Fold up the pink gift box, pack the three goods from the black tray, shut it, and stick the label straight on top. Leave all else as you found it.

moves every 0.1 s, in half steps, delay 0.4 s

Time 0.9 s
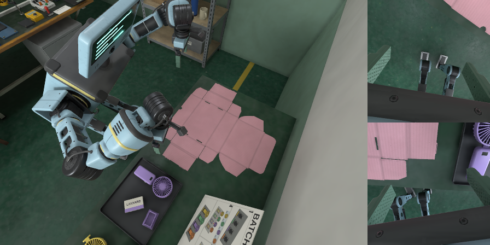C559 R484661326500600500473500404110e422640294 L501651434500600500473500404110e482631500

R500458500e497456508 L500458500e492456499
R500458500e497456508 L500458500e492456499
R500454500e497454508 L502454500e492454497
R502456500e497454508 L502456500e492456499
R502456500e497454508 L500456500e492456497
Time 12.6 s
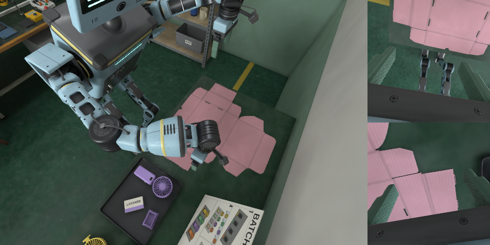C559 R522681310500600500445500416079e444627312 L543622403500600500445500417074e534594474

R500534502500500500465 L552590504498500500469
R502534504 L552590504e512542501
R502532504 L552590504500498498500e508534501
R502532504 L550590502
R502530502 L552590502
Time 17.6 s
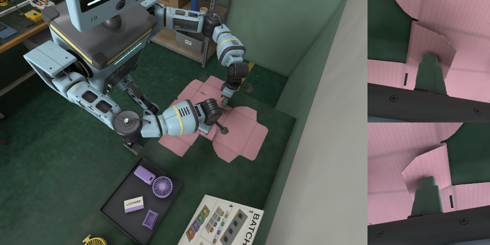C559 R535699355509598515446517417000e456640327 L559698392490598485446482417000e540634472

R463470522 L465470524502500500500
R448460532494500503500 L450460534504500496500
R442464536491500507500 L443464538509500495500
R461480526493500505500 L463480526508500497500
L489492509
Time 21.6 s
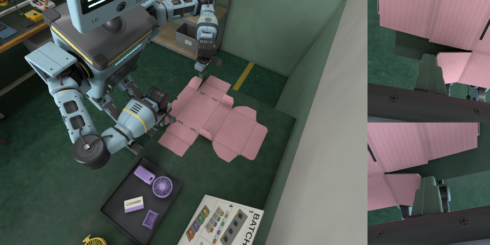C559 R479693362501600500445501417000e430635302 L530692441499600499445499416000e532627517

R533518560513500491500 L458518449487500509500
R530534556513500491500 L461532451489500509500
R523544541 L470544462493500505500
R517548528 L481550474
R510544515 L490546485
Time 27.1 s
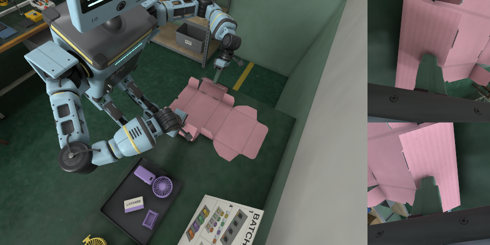C559 R504684353527587541452549427000e420640298 L547683422473587459453451427000e533629515

R481504596475500507500 L483516452522500486500
R479510598473502505500 L483522452520500486500
R471518593473502503500 L485530458519500488500
R464528588474502501500 L488538464519500488500
R458538584472504497500 L490548469517500488500e509496437
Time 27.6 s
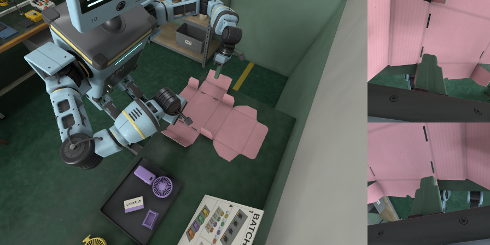C559 R501674363520595525449532420000e432629303 L546674418483595474448469420000e537623505

R455546579472504495500 L491554473517500488500e509502441
R453550575473504493500e571500583 L492560479516500488500e506512444
R454550569474504495500 L494564485515500490500e504522450
R473524545484502496500 L499534490509500493500
L498518498
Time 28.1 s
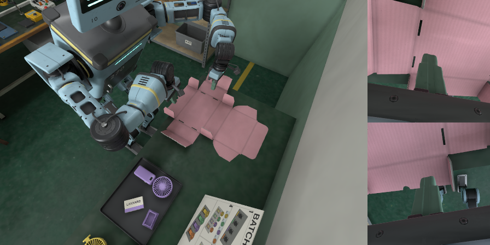C559 R492680388520598499447510416000e451625319 L543684408494599491446489417000e540622487

R498500500500500500500
hold
R500504500498500498500 L500502502
R498520504493500491500 L504516504
R495538509488500483500 L505532507
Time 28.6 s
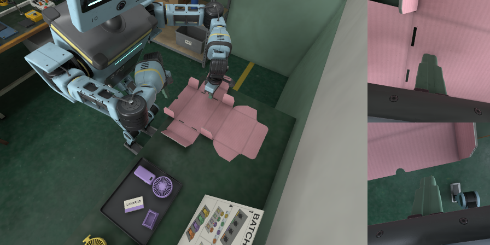C559 R484689400523596484445500416000e460626332 L542694405500600501446500416000e541625480

R492546513485500476500 L506536505
R492546513485500474500 L502530502
R497546508485500476500 L500520500
R506548501486500478500 L500514500
R523552489488500481500 L500512500
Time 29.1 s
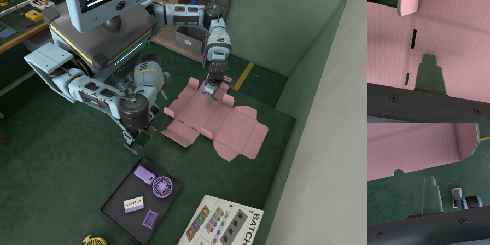C559 R483694401532592479445499416000e463628338 L543699406500600501446500416000e541628480

R539550476490500485500 L500518500
R537526476 L500522500
R524498485 L500524500
R515470490500500500500 L500526500
R513454491
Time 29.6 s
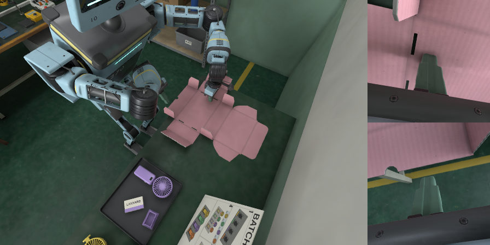C559 R485707401550580467445500416000e467634348 L543702406500600500446500416000e541629480

R519444488
R526442483
R530446481
R532454482
R535464478502500500500
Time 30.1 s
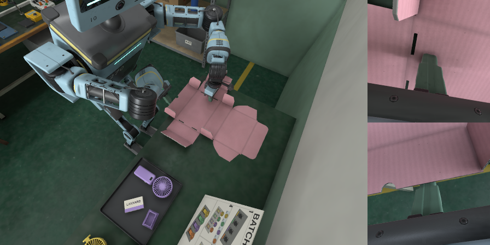C559 R491701397551579466445499416000e466628344 L543702406500600500446500416000e541629480

R537472478504500504500 L500526500498502498500
R535482478509500513500 L502526500491502487500
R530490481514500522500 L504526500485502476500e499502522
R524494485517500526500 L504526500481500472500e499502528
R517496490519500528500 L506526499479500469500e499510530
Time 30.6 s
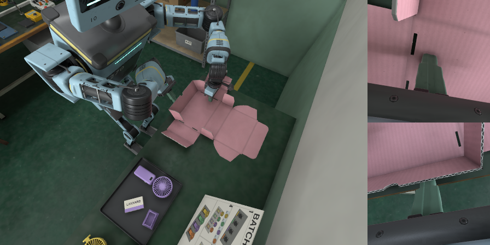C559 R497691393550580467445500416000e463620338 L543702405501600500446500416000e541629480

R513498493512500517500 L506526499479500469500e497518524
R509500495505500507500 L508524497479500469500e497520522
L508524497479500471500e498520520
R502498496502500502500 L508522497481500474500
R491470489507500511500 L508522497488500483500
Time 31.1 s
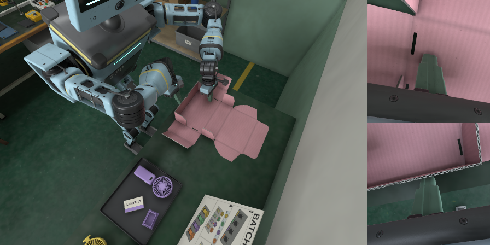C559 R502688390532592478445500416000e459620330 L543701405524596485445501416000e540628488

R478444479514500522500
R486442462514500522500
R508458445512500517500
R533476427509500513500
R548488417505500509530
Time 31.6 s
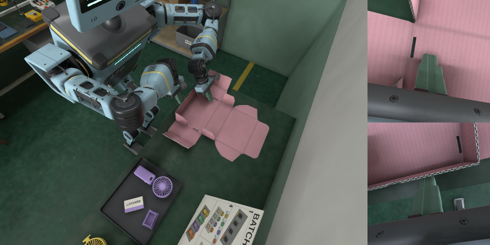C559 R501684388526595483445500416000e456618326 L544701404544586472445501417000e540630490

R558498416505500509500
R563504423505500509500 L500524502
R571514430505500509500
R576520436505500509500
R579526441505500509500
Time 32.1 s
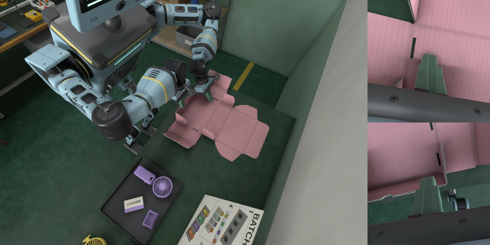C559 R508676368513599492446500416018e448617317 L544701404544586472445501417000e540630490

R579526447507500509500
R570524456505500509500
R561522463503500506500
R556520466504500504500
R541514475502500504500
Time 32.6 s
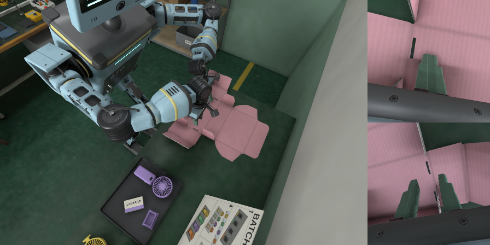C559 R525680352504600497446500416030e454623323 L544701404544586473445501417000e540630490

R519506490
hold
hold
hold
hold
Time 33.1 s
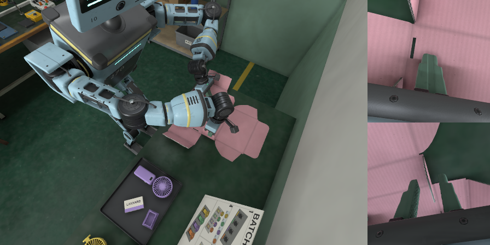C559 R538685343498600501445500416030e462627336 L544701404544586473445502417000e540630490

R504502500
hold
hold
R504506500
R508528497498496496500
R513552493497494492500
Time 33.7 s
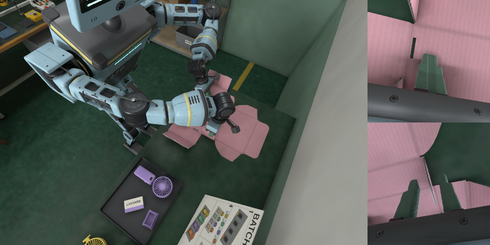C559 R538685344498600500445499416030e463627336 L544701404544586473445502417000e540630490

R513560495495496493500
R510554501496498496500
R506532505
R502512500
hold
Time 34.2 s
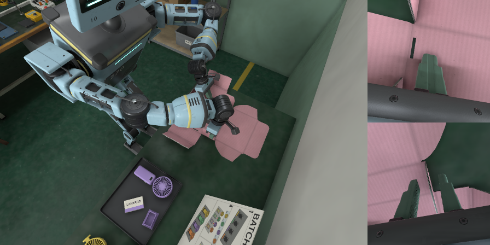C559 R540693343502600498448500415030e462631336 L544701404544586473445502417000e540630490

R502502498500500500496
R502502500
R502502500500500500496
hold
R502500500500500500496
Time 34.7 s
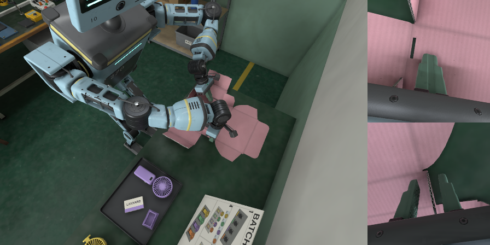C559 R541697343503600497448500414030e463633337 L544701404544586473445502417000e540630490

hold
R502500498500500500496
R500502498
R500502500500500500496
R502502500
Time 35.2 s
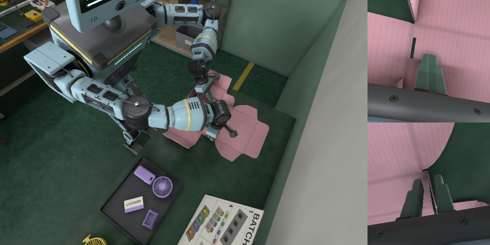C559 R541697343504600497448500414018e463633337 L544701404544586473445502417000e540630490

R502502500500500500497
R502502500
R502502500500500500497
hold
R500500498
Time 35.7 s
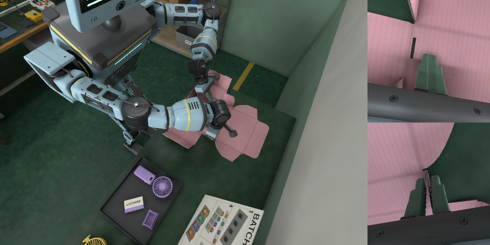C559 R541697343504600497448500414005e462633337 L544701404544586473445502417000e540630490

R494494501
R487488507
R483484510493500491506
R482482514488498481500
R478482518485498474500
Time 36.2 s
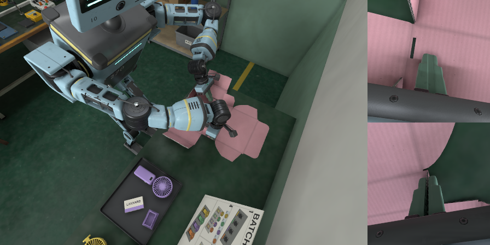C559 R540697343504600497448500414002e462633335 L544701404544586472445501417000e540630490

R471484523485498472500
R467486528483498470500e465470456
R466490532483496470500
R464494536483496470506
R461502538485496470500
